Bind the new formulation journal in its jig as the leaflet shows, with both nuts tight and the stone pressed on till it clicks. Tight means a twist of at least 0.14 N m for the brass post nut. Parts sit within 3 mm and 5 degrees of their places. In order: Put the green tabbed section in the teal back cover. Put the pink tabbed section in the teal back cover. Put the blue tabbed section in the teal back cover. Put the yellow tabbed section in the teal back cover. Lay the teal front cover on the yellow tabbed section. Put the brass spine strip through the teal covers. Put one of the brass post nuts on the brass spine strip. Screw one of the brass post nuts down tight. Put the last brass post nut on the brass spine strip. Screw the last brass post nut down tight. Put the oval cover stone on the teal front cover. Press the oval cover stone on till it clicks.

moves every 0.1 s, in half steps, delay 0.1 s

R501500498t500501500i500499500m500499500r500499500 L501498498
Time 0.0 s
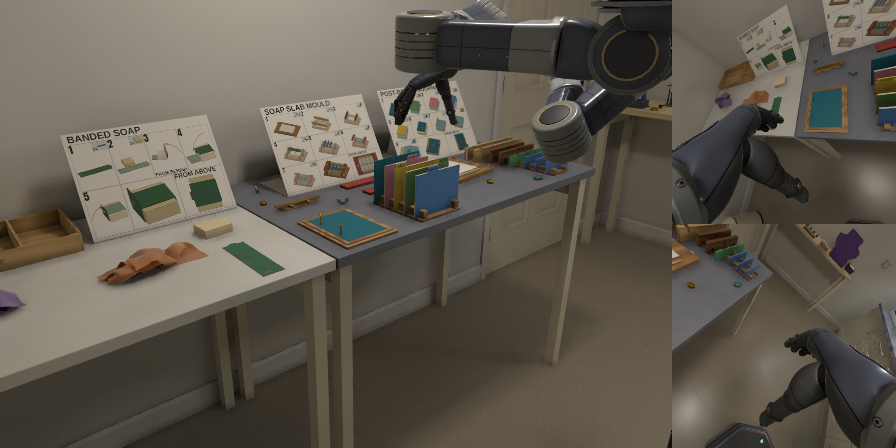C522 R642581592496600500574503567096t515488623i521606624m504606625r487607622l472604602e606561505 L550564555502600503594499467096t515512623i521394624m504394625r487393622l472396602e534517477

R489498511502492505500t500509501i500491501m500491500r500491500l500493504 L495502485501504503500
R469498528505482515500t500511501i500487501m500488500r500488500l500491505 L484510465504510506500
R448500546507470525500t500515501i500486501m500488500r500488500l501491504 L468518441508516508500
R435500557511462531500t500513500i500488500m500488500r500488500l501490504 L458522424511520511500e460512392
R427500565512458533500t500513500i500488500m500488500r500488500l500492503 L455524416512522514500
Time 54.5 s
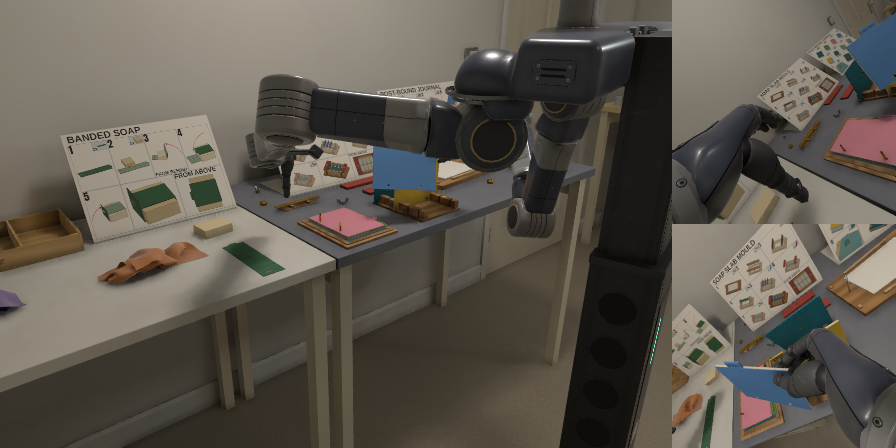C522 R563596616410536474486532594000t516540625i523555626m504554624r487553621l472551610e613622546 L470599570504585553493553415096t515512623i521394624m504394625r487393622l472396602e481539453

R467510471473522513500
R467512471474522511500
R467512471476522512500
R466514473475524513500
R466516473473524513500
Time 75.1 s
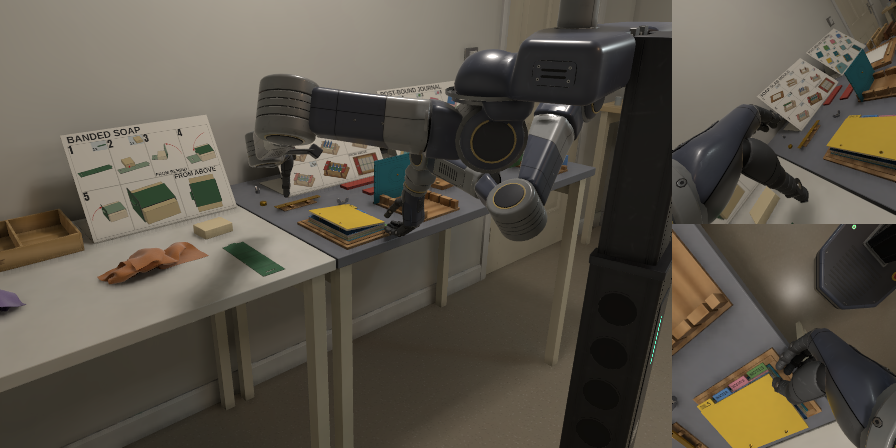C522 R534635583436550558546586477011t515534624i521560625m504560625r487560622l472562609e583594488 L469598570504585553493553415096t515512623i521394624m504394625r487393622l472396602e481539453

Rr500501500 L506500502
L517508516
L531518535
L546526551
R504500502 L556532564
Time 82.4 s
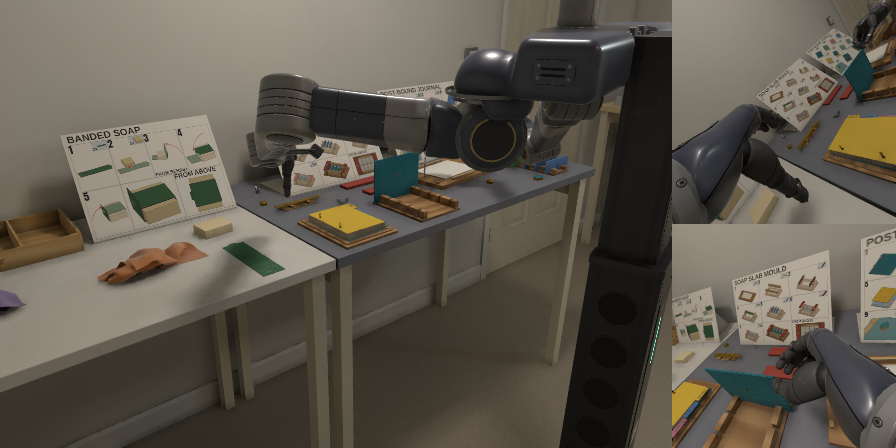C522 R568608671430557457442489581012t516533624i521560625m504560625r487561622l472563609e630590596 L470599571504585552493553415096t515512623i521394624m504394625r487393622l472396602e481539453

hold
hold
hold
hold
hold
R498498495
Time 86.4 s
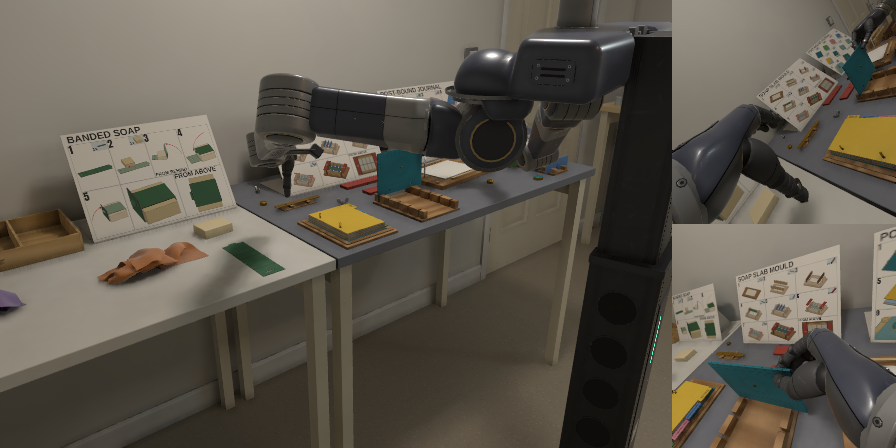C522 R563608668430557457442489580000t515539624i521554625m504552625r488551622l472550609e629594594 L470598571504585553493553415096t515512623i521394624m504394625r487393622l472396602e481539453

R511472505
Ri499488495r500499500
R501496498
hold
hold
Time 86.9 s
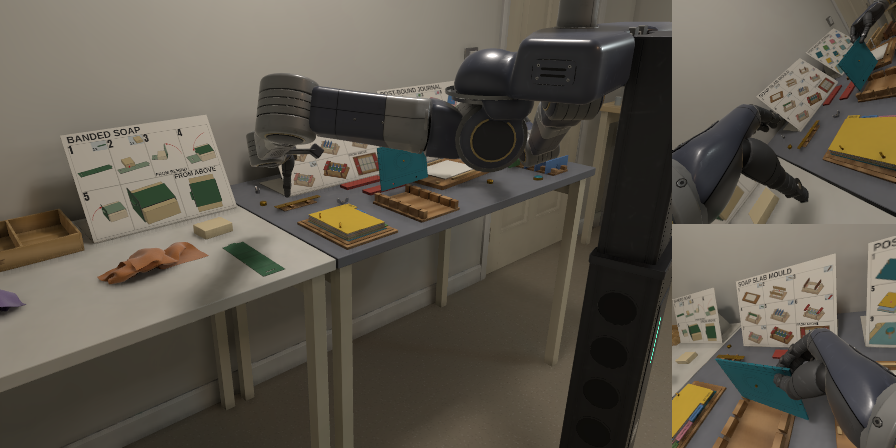C522 R565604669430557457442489580000t515540624i520555625m504552625r488549621l472550609e629591596 L470598571504585553493553415096t515512623i521394624m504394625r487393622l472396602e481539453

R502474496497502501500e507492505
R500452494495504502500e512494503
R494450478485512505500
R486464462475518507500
R479482450473522508500
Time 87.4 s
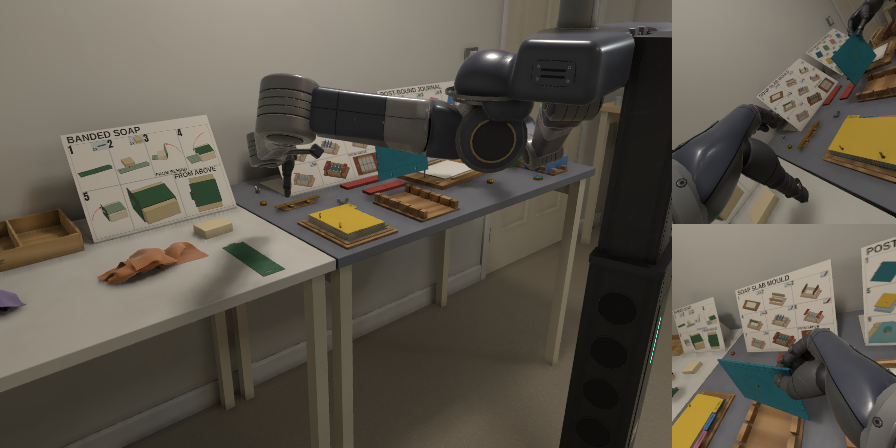C522 R564595667426552457447495585000t515540624i520555625m504552625r488549621l472550609e632592595 L470598571504585552493553415096t515512623i521394624m504394625r487393622l472396602e481539453

R476494443473522508500
R473502439473522508500
R475508440473522508500t500520492i500487495
R477510441473522508500
R475512440473522508500
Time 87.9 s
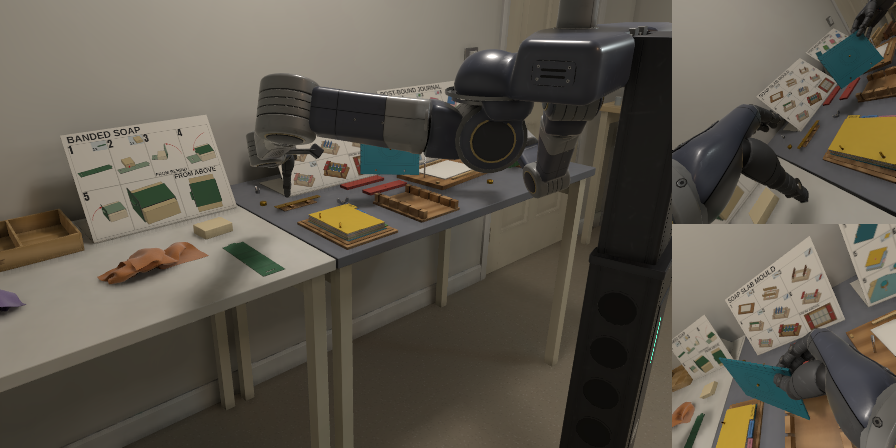C522 R557595652414536463467515593000t515540624i520555625m504552625r488549621l472550609e632607580 L470598571504585552493553415096t515512623i521394624m504394625r487393622l472396602e481539453

R475512440473522508500
R475512440473522508500
R475512440473520508500
R475512440473520508500
R473512439473522508500
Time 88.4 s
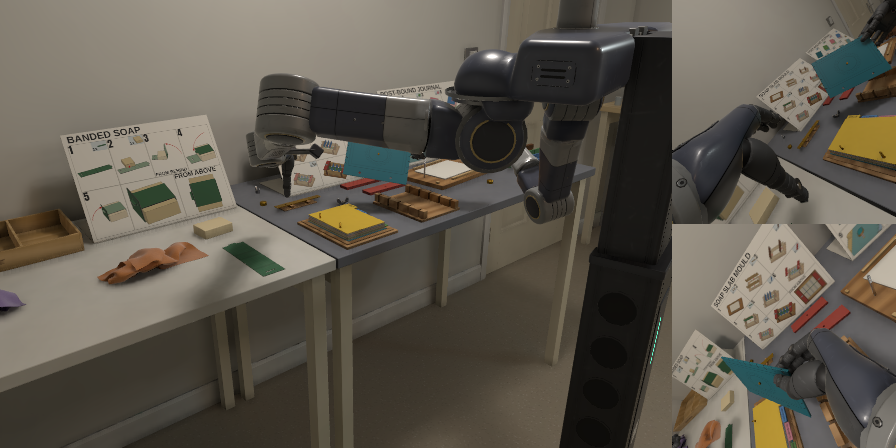C522 R549598636405521476485537592000t515540624i520554625m504551625r488549621l472550609e628618563 L470598571504585553493553415096t515512623i521394624m504394625r487393622l472396602e481539453

R474512442473522508500
R475512440473520508500
R475512440473522508500
R474512442473522508500
R475514440473522508500
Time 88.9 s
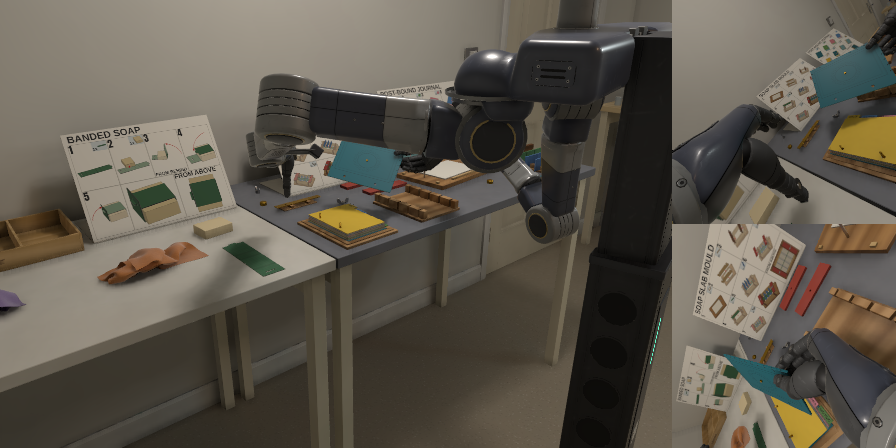C522 R541601621401510493500559581000t515539624i520554625m504551625r488549621l472550609e624623545 L470598571504585553493553415096t515512623i521394624m504394625r487393622l472396602e481539453

R474518442473522508500
R476522443473522508500t500521491i500488495r500501500
R475526444473522508500
R476528447473522508500
R478534450473522508500
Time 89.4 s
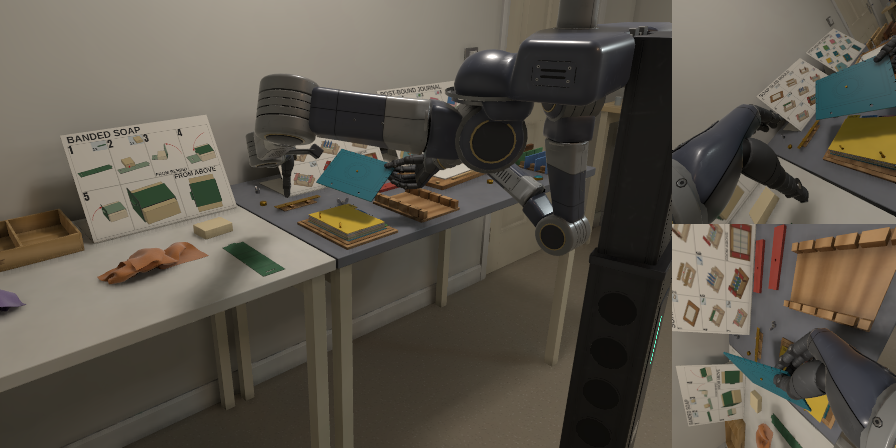C522 R534608606401503513510578561000t515539624i522554625m504552625r488550621l472550609e625624530 L470598571504585553493553415096t515512623i521394624m504394625r487393622l472396602e481539453

R481536451473522508500
R482540454473522508500
R481544457475520507500e505494476
R482544460482514506500
R486538466490508504500
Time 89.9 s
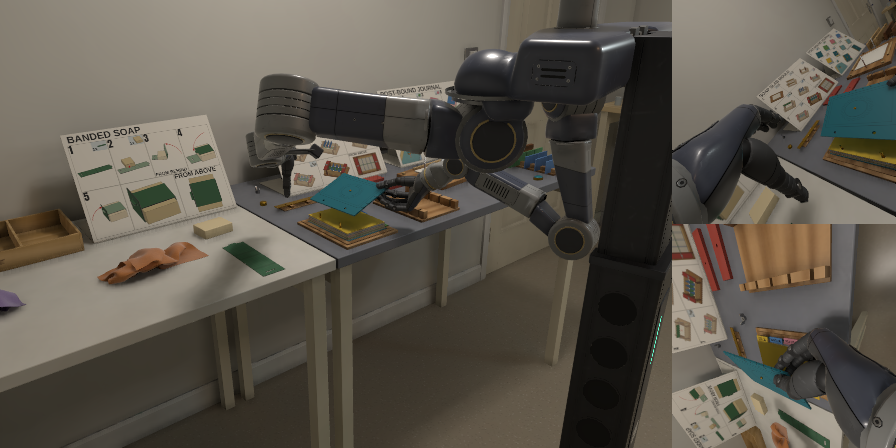C522 R528619594405502532515591538000t515539624i522554625m504552625r488550621l472550609e628623522 L470598571504585553493553415096t515512623i521394624m504394625r487393622l472396602e481539453

R494524478
R500506494
R502500501500500500500
hold
R503498499
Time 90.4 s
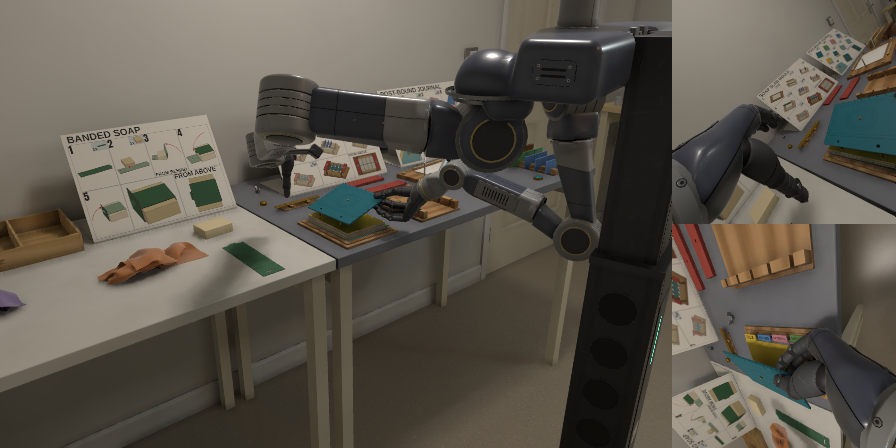C522 R526623590406502534515592535000t515539624i522554625m504552625r488550621l472550609e628622518 L470598571504585553493553415096t515512623i521394624m504394625r487393622l472396602e481539453

R503500499499500502500
R503510499494500508500
R504520502488500514500
R506518502491500511500
R504514502
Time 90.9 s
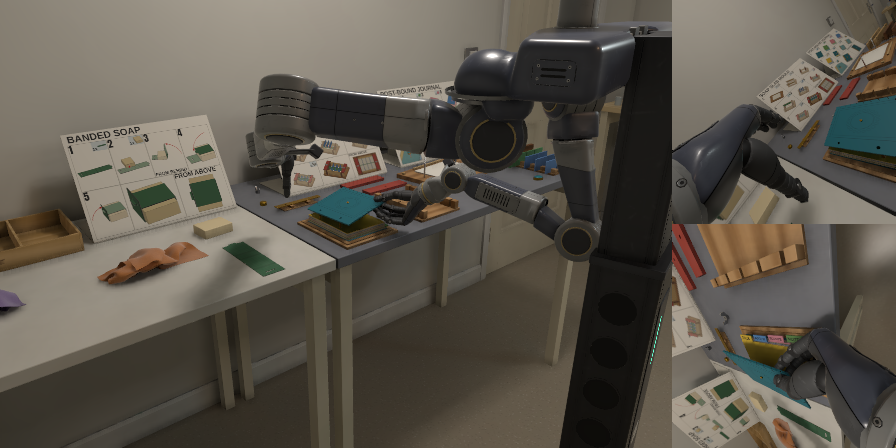C522 R527626591406498534508595530000t515539624i522554625m504552625r488551621l472550609e629621516 L470598571504585553493553415096t515512623i521394624m504394625r487393622l472396602e481539453

R503512499
R503512499501500498500
R501506498505500489500
R498500499508502480500
R498498499508504475500
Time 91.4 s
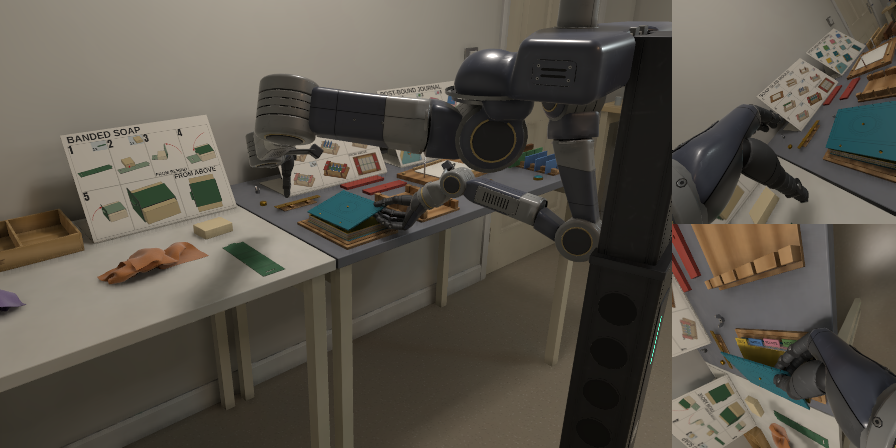C522 R526629590406502534513594532000t515539624i522554625m504552625r488551621l472550609e629621516 L470598570504585553493553415096t515512623i521394624m504394625r487393622l472396602e481539453

R500498500507504477500
R502498501505502487500
Rt499521491m501493497r500498499
hold
hold
hold
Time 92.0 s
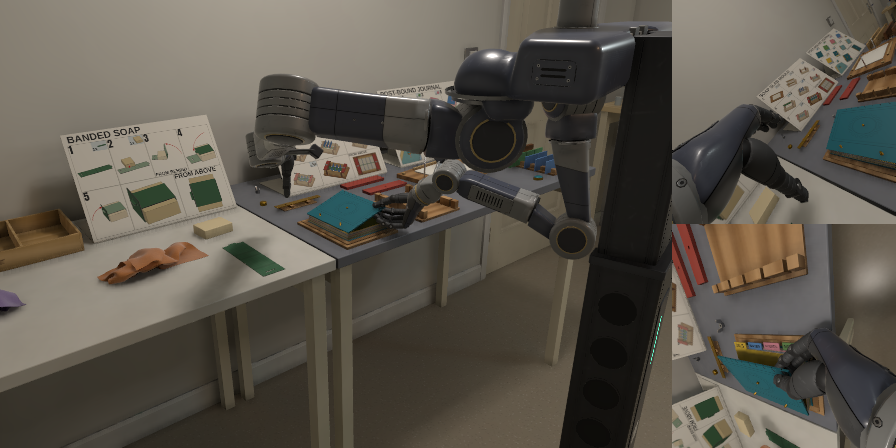C522 R526629591408513536526590535000t515539624i522554625m504551625r487549621l472550609e628623523 L470598571504585553493553415096t515512623i521394624m504394625r487393622l472396602e481539453

hold
R503500503
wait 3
R502500501493502495500t499512495i499494497m500497498
R502502501487504490500t500501500i500499500m500499500r500499500
R499502502480506485500t500499500i500501500m500501500r500501500l500502500
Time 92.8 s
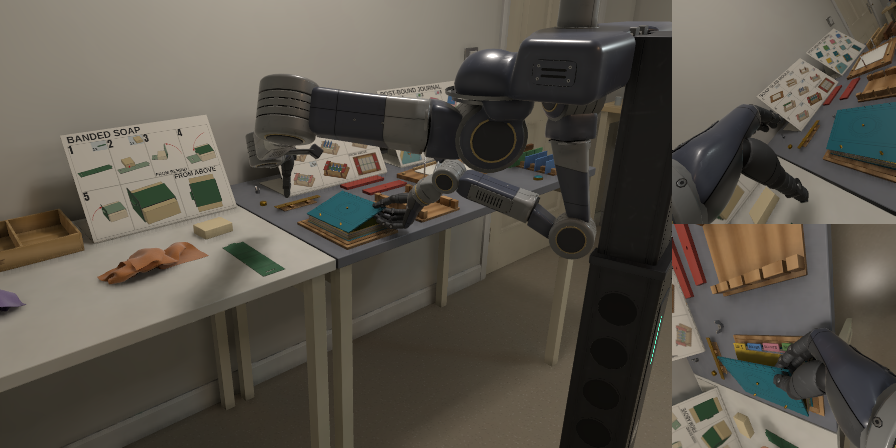C522 R526630591408515537528590533000t515539624i522554625m504551625r487549621l472550609e627623525 L470598570504585553493553415096t515512623i521394624m504394625r487393622l472396602e481539453

R500502500473506482500t500497500i500503500m500503500r500503500l500503500
R502500501471506481500t500497500i500504500m500504500r500505500l500505500e464496587
R500498500471506481500t500495500i500505500m500508500r500509500l500507500e450494557
R496498498471506481500t500497500i500505500r500508500l500509500e442492537
R499500497471506481500i500503500m500506500r500506500e442492526
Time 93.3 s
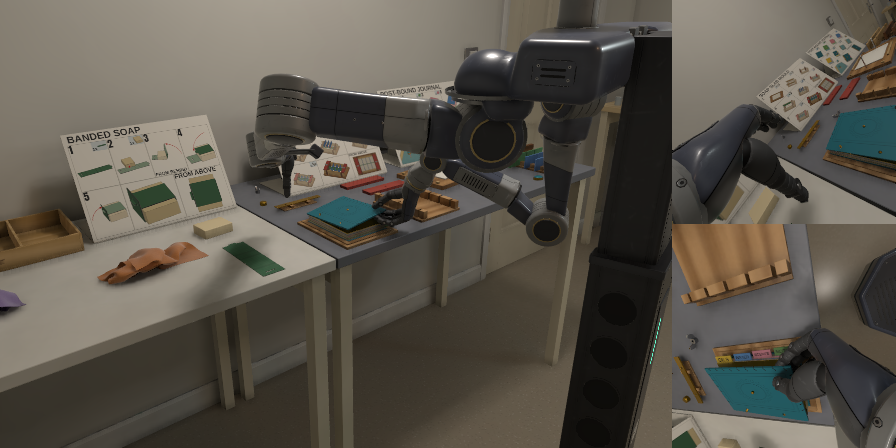C522 R526631592415538536544590509008t515535624i522559625m504556625r487555621l472555609e620623545 L470599571504585553493553415096t515512623i521394624m504394625r487393622l472396602e481539453

R509506495481504488500i499501500m500505500r500503501l500505500
R522510494493502497500
R534516492m500506501
R534516490i500499500m499504502
R538508487
